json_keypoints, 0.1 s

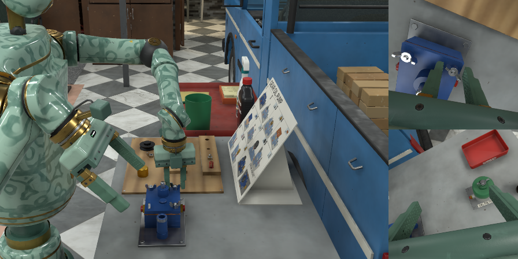R 352 -431 345, 68 -2 -73, -15 -98 -12, 110. L 429 25 71, 1 1 -100, 99 13 2, 32. Base. Camera 438 -1152 763, 3 91 -40, 100 -3 1
{"right": {"points": [270.6, -428.4, 432.6, 362.2, -366.9, 352.3, 342.4, -494.5, 337.2]}, "left": {"points": [427.4, 23.0, 191.2, 454.9, 28.0, 71.7, 403.3, 21.2, 70.8]}, "base": [0.0, 0.0, 0.000]}

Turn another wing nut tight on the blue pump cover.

{"right": {"points": [270.2, -428.4, 432.7, 361.9, -366.9, 352.4, 342.1, -494.5, 337.4]}, "left": {"points": [427.5, 24.8, 191.0, 440.2, 27.0, 71.2, 418.4, 24.2, 70.8]}}
